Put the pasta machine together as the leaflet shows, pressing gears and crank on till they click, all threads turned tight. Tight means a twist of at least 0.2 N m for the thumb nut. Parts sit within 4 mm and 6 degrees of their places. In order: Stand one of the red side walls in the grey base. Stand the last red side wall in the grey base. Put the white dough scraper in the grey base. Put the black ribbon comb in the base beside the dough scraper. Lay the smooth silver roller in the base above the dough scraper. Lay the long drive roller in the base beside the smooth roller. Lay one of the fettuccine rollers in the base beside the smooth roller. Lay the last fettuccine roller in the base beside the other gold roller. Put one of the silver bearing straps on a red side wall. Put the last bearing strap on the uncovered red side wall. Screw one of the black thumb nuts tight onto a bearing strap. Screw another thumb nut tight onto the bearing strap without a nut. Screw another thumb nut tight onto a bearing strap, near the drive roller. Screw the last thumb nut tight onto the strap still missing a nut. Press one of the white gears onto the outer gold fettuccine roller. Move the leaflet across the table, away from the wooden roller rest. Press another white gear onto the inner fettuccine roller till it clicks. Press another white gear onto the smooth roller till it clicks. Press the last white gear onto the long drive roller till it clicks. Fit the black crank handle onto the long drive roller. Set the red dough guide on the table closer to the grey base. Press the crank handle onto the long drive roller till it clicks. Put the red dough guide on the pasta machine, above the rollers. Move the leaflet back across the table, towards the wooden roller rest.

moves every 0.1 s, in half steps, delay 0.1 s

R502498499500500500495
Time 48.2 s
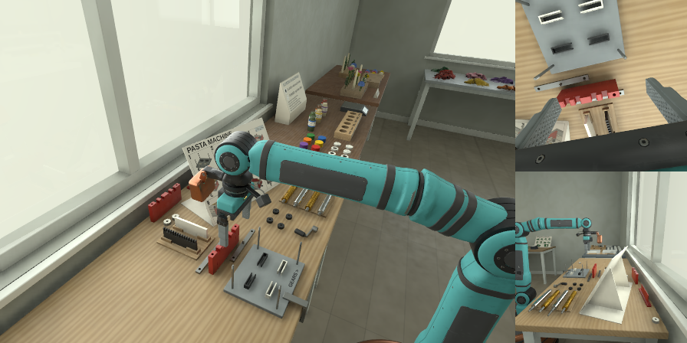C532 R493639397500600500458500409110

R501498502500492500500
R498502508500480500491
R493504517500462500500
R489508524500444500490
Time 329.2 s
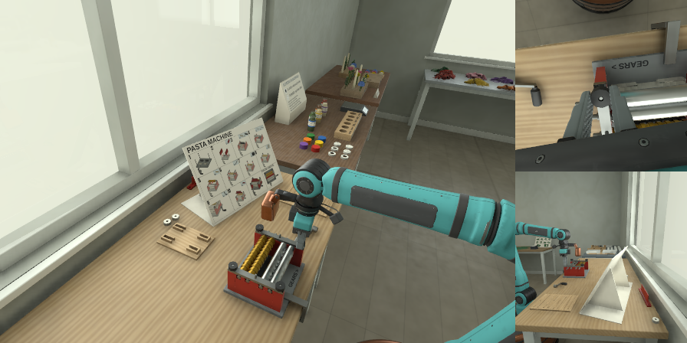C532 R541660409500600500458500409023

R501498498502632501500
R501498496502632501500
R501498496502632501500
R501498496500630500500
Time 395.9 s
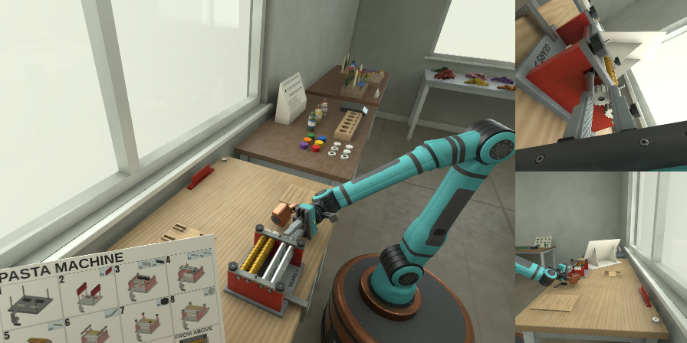C532 R532665418433507426477403512023

R494498486
R493496481
R491496479
hold
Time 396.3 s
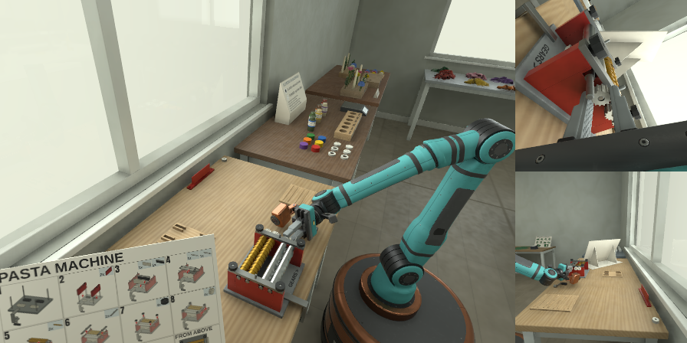C532 R531665417433507426477403511023

R493498481
R493498481500498500500
hold
hold
R495496490
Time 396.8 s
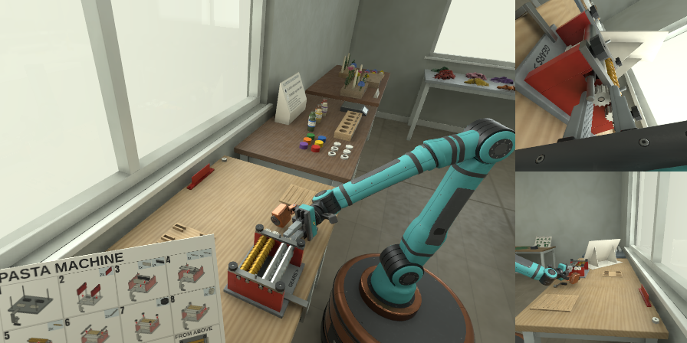C532 R531665417433508426477403511023

R499496498
R503496505
R507498510
hold
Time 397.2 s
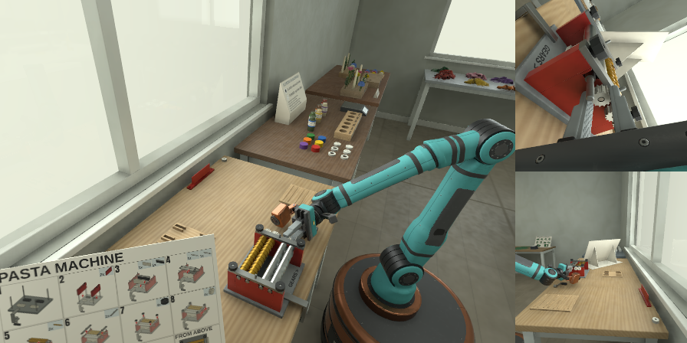C532 R531665417433508426476403511023

hold
hold
R505496505
R506496508
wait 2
R504498501
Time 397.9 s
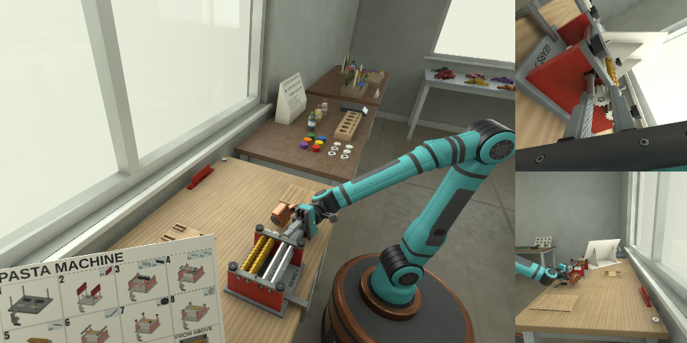C532 R531665418434508426477403511023

R499498496
R500498494
R499498496500500500510
R501498496500500500508
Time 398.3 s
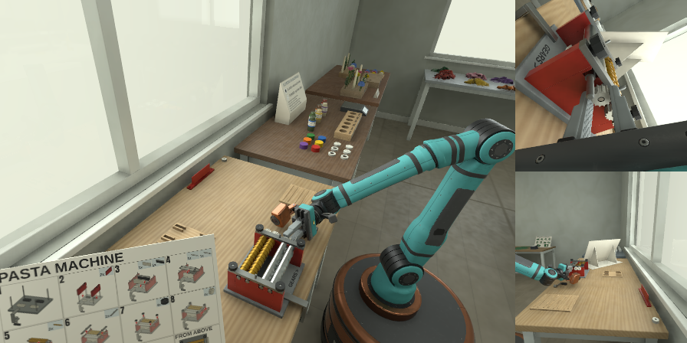C532 R531665417433508426477403511023

hold
hold
R503498503
R510498517
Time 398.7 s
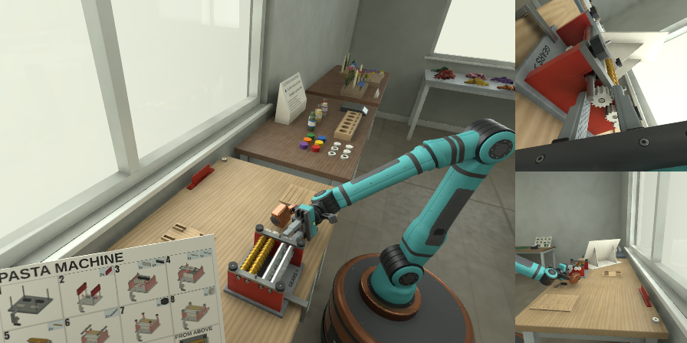C532 R531665417434508426476403511031

R517498534
R521496552502500501500
R519498566506502500500
R508500590513502498500
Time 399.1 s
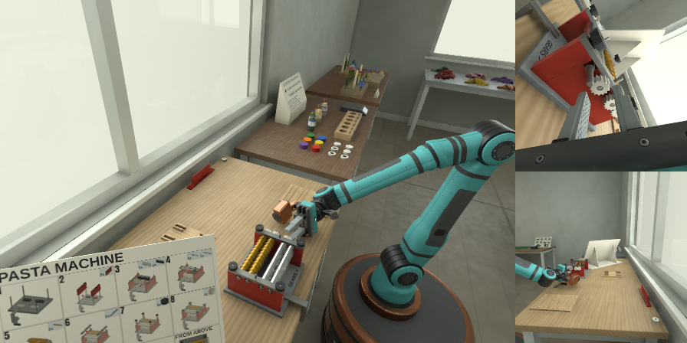C532 R533665423434508426477403511031

R495500613522504496503
R478500629530506496500
R465500631537506496500
R455502629541506495500
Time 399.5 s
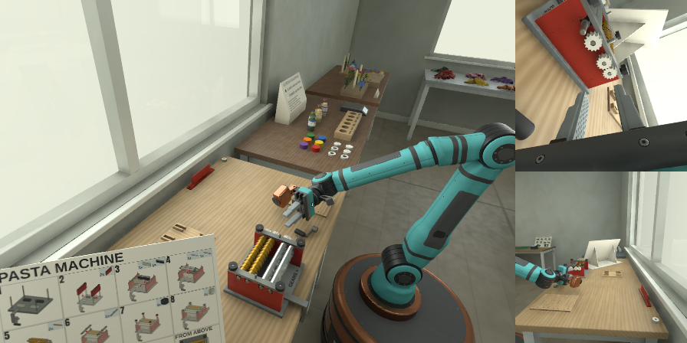C532 R532665443432519429475403498034

R449500629541506493500
R447498628544506492500
R442498629544504492503
R440498629546504492500
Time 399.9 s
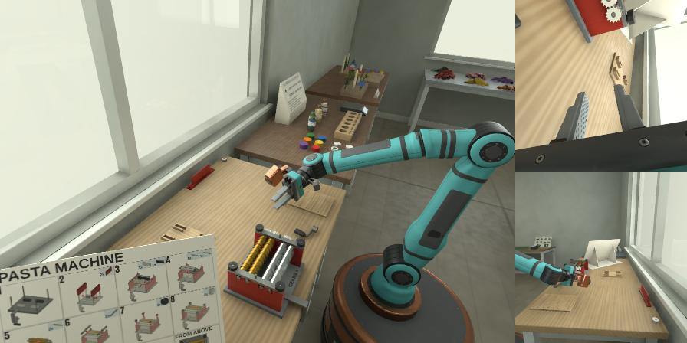C532 R523666465431539438471408475034

R440500629546504492500
R443498627546504492500
R443498627546502492500
R442498629545502490500
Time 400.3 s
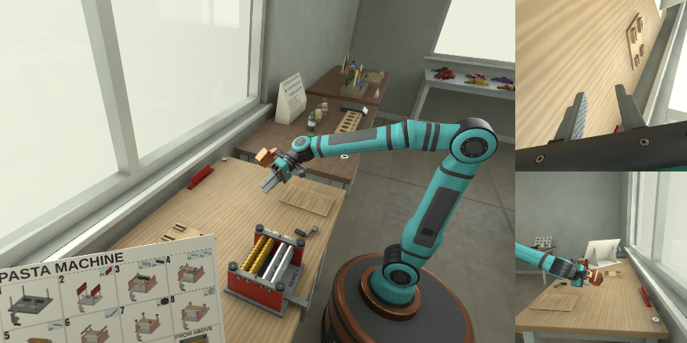C532 R512666488433557453466419451037

R440496629545502490503
R440496629545502490500
R442496629546500490500
R442496629546500490500
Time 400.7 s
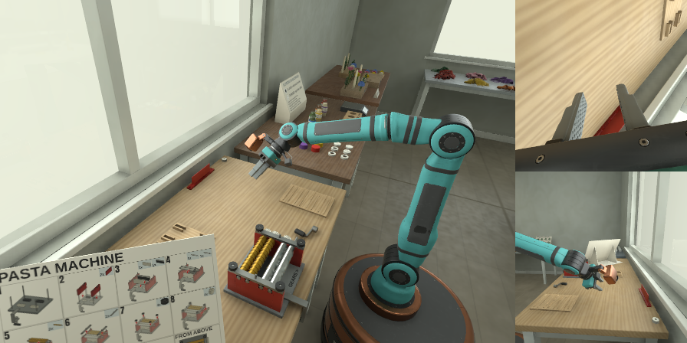C532 R502666510437571470462437432040

R442494629545500488500
R442494629545500488500
R442496629545500488503
R440498629545498488500
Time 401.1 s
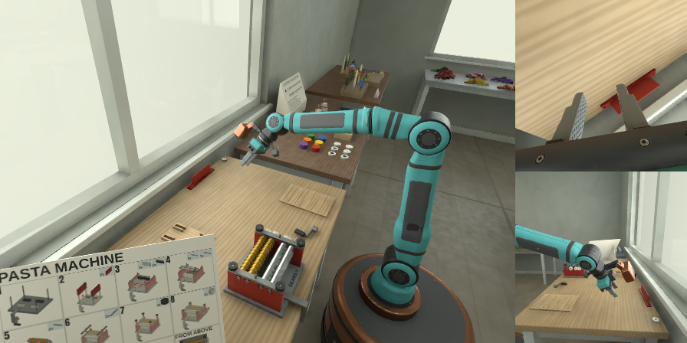C532 R492666533442581490458461418040

R439502626543498487500
R436510623541498487500
R435520617539498488500
R437532598532500490500
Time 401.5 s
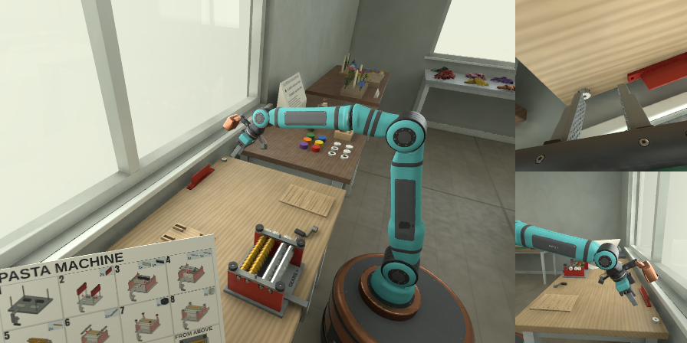C532 R481667556449585511458486411043

R443542577523500494500
R455542548514500496500
R470534525
R485520508
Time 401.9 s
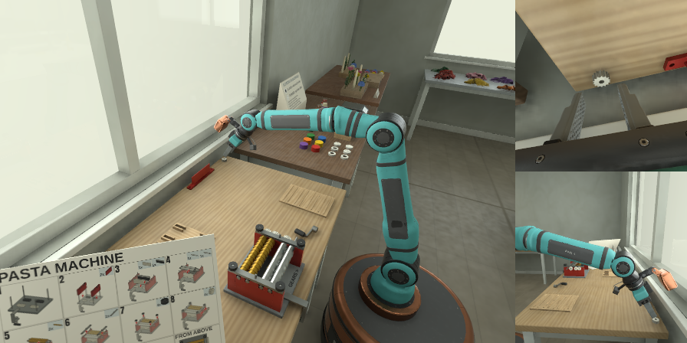C532 R471675569453585521458499409043

hold
hold
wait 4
R501498496
hold
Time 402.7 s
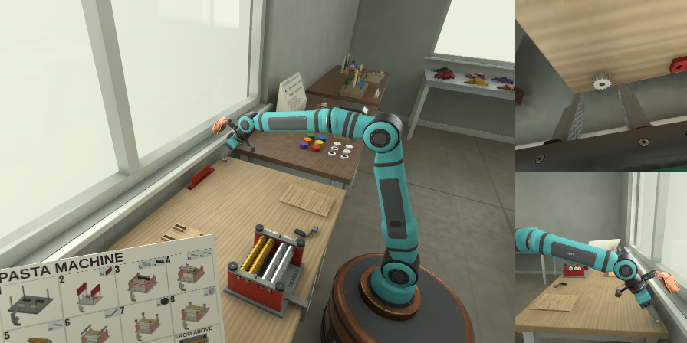C532 R470676569453585522458500409043

hold
R501496498
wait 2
R495510503500500500497
R488524505500500500494
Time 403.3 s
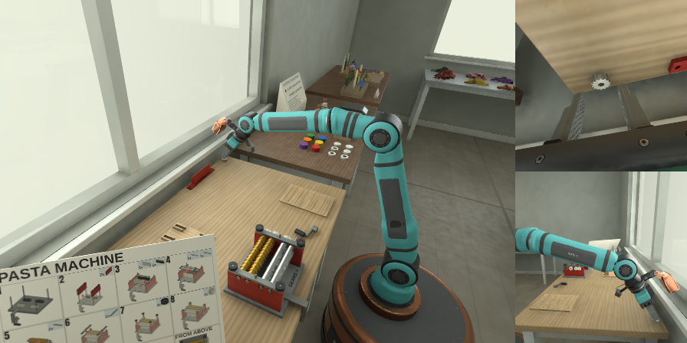C532 R470676569453585522458500409043

R484534506
R484530504
R491516502
hold
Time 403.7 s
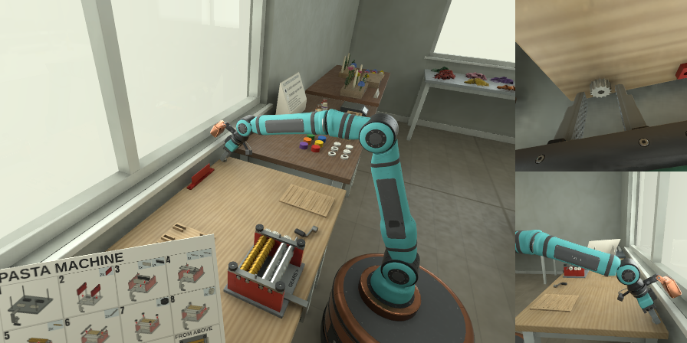C532 R467682570453585522458500409037

hold
R501498498502500501463
hold
hold
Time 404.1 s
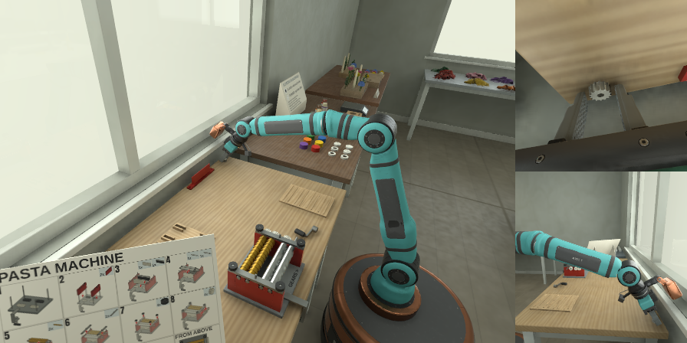C532 R467683570453585522458500409027

R502498499
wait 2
R502482499
R503464497498500499500
R508436486492504500500
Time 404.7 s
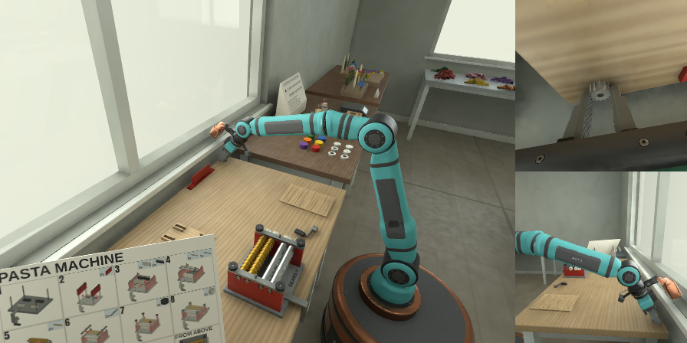C532 R467682570453585523458500409023

R519418470484510499500
R535418441468522497500
R551430417454530495500
R563458397444538492500
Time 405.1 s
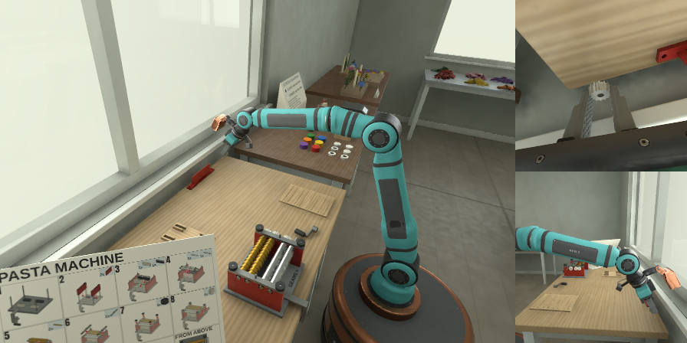C532 R469670566454587517452492412023

R567478390439542489500
R568492384438544484500
R568496384439544481500
R571498383440544477500
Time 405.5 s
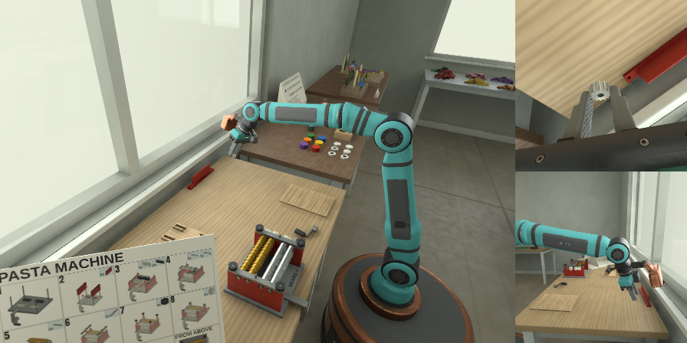C532 R481665547461592496432468434023

R573498384441544475500
R573498384442544471500
R570498385443544467500
R570496385444544463500
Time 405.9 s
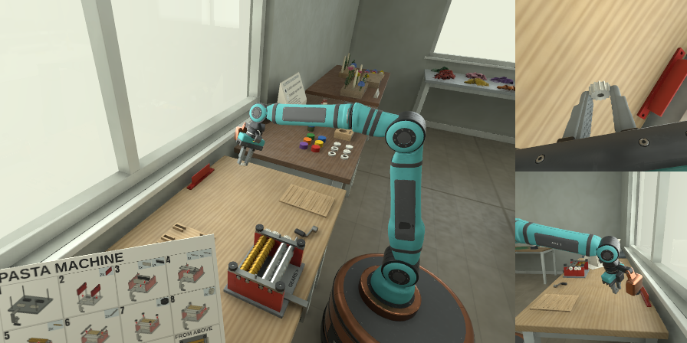C532 R493665527470591472413462468023

R571496383445542459500
R573494384448540458500
R570494385448538456500
R572494385449538452500
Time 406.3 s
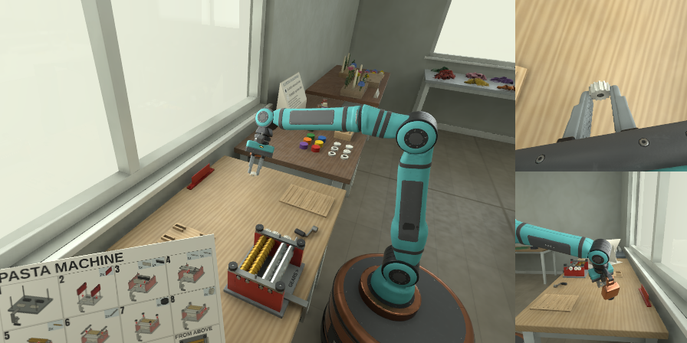C532 R505664507481584450402479503023

R572494387450536448500
R572492387453534447500
R570492387453530445500
R570492387454528441500
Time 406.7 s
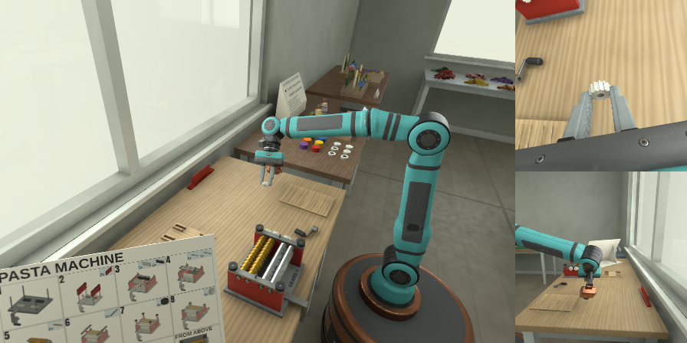C532 R518663487490570430405513527023

R572492387455526439500
R571492389457522438500
R571490389457520438500
R569492389460516435500
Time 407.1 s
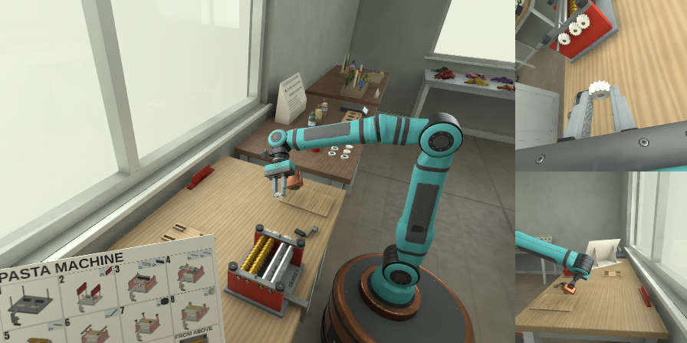C532 R530662467499551414422553533023

R568492386460514435500
R559498382464510436500
R549506379467508441500
R529516384474504453500
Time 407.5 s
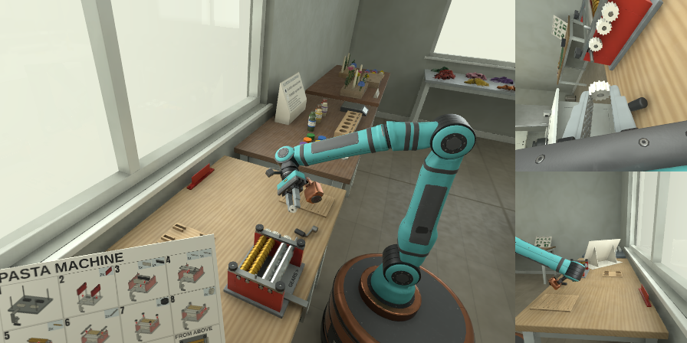C532 R542661448506529404453585523023

R511524395481502465500
R496524420489500480500
R489518445
R492510471
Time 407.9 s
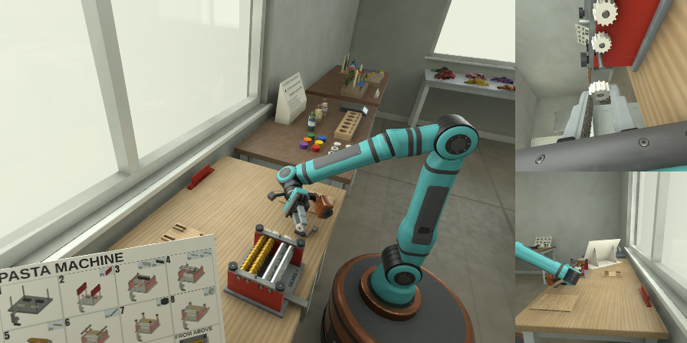C532 R545664429510514402475596512023

hold
hold
hold
hold
hold
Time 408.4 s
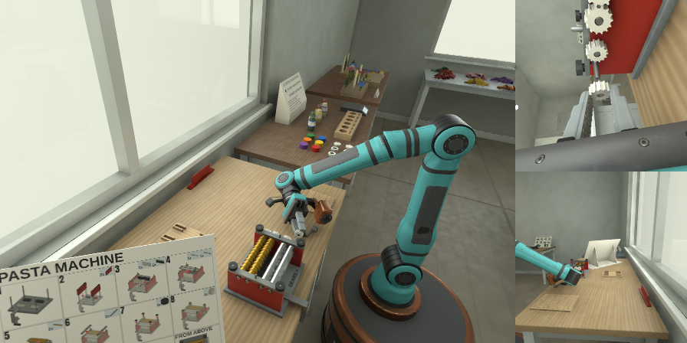C532 R544666425510514402476596511023

hold
R501498502
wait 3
R502498499
R502496494
R501496490
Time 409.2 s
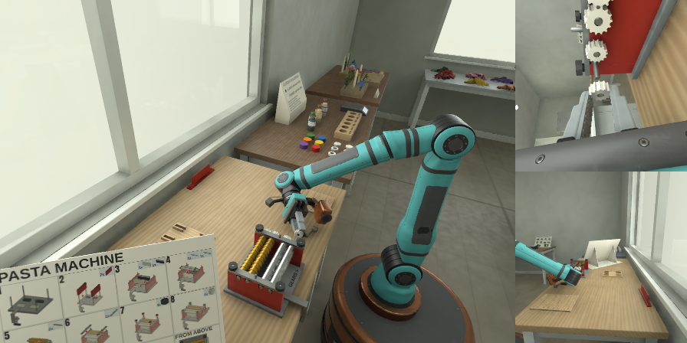C532 R544666425510514402476596511023

R499496487
R497496489498502499500
R497496489
R497498489
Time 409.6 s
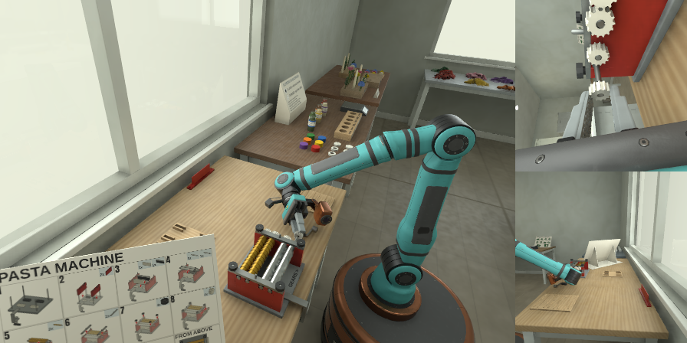C532 R543665423510513401476597511023

R497498489
R495498488
R495498488
R496498486
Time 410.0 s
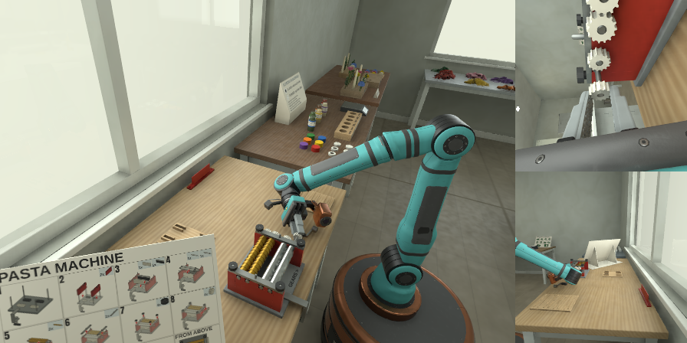C532 R542665421509513401477597511023

R497498489
R497498489
R497498489
R497496489
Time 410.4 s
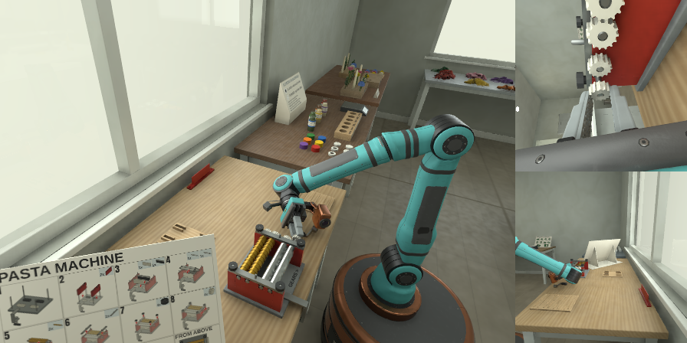C532 R541665419509513401477597511023

R497496489
R497496489
R495498488
R495498488
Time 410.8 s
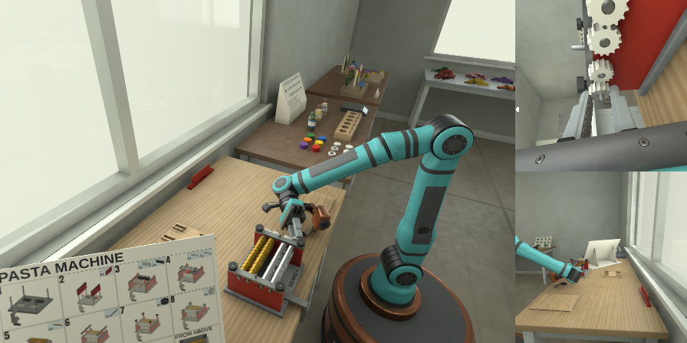C532 R540665417510513401477597511023

hold
hold
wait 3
R501498496
R498498491
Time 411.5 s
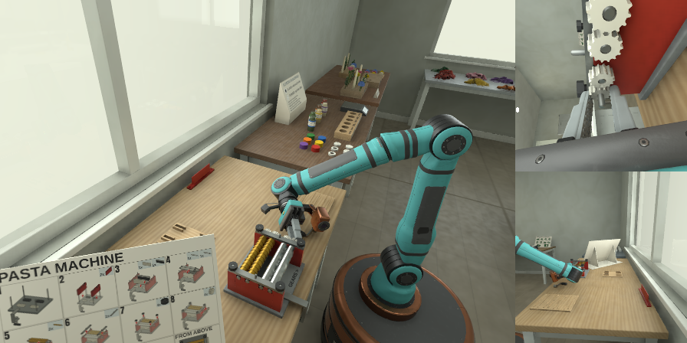C532 R539665415509513401477597511023

R496498486
R496496486
R493498481
R491498479
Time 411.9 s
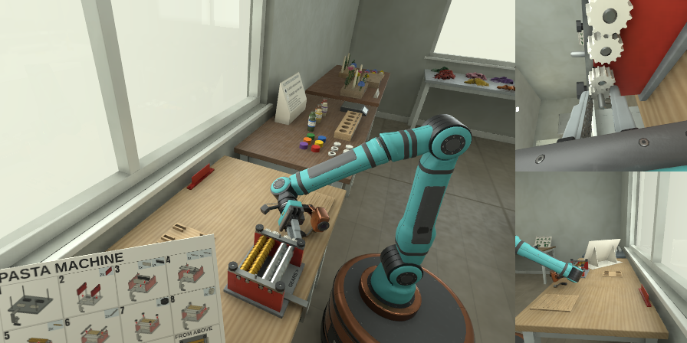C532 R539665415510513401477597511023

R491498479
hold
R494498484500502500500
R496498484
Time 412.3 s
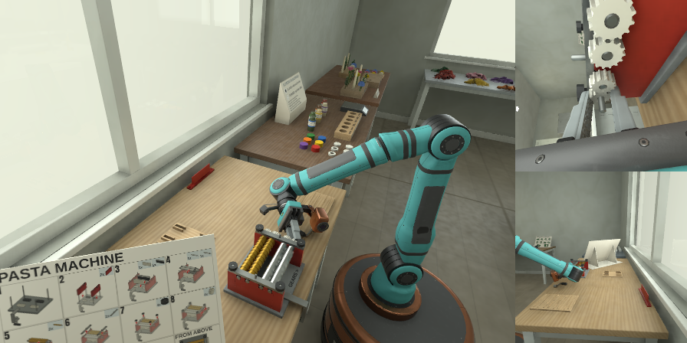C532 R538665414510513401476597511023

hold
R498498487
R500498492
R504498499
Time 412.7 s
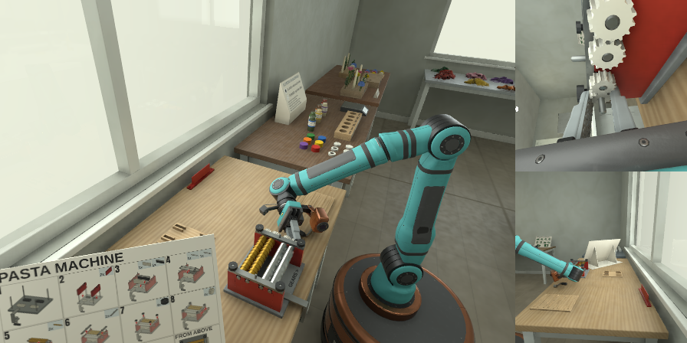C532 R538665414511514402477597511023

R507498506
R509498511
R509498511
hold
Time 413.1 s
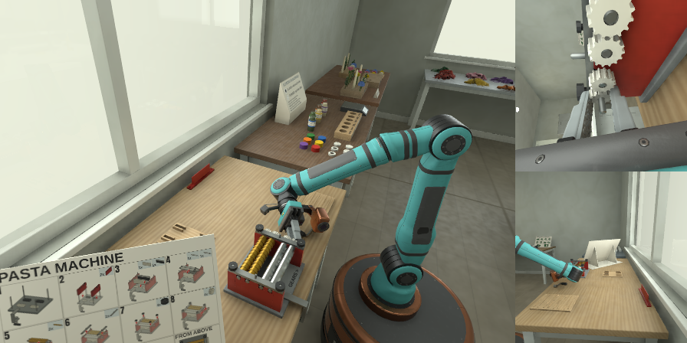C532 R539665414510513401477597511023

hold
R502498499
R500498494
R500498494
R500498494500500500510
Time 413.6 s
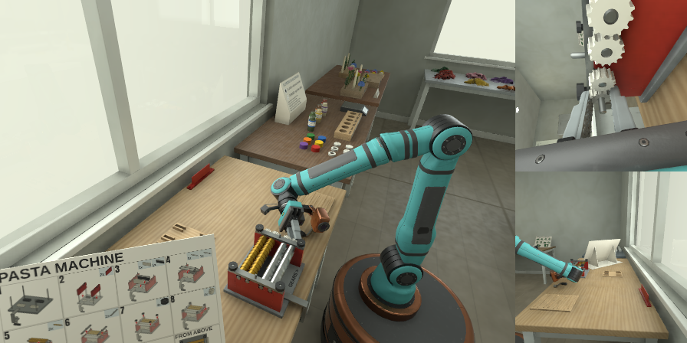C532 R539665414510513401477597511023

R501498496500500500508
hold
R502498501
R505498505
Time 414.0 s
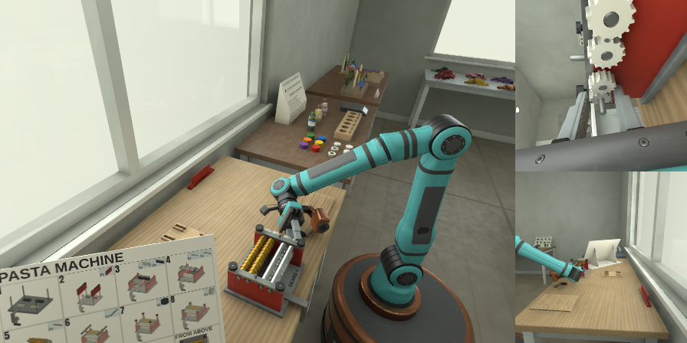C532 R539665413510513401477597511031

R513498520
R522498540
R529494552
R529490558501500502500
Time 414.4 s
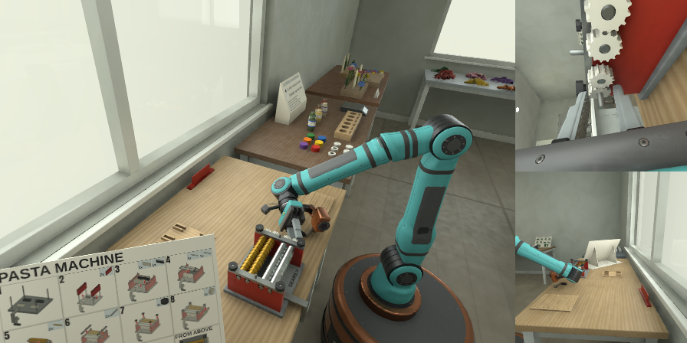C532 R540665416510513401477597511031

R531480561504498507500
R531474565510496517500
R531472561518494532500
R525480551526490547500
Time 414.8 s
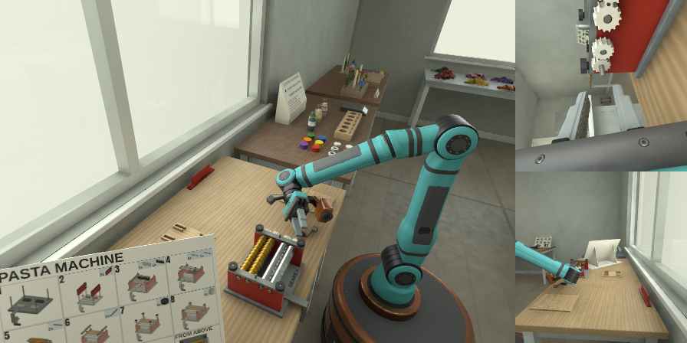C532 R545663427510516402473595513031

R515490534533484559500
R509500521538478565503
R502506513540472565500
R501508511540470563500
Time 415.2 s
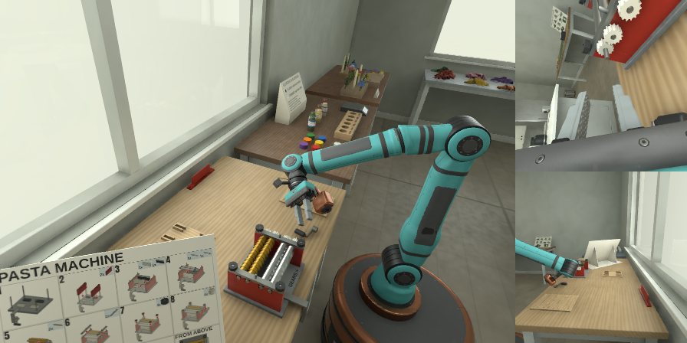C532 R548661434510536407442578524034

R501508511541466562500
R502508509541462560500
R503506511540458555500
R501506511541454553500
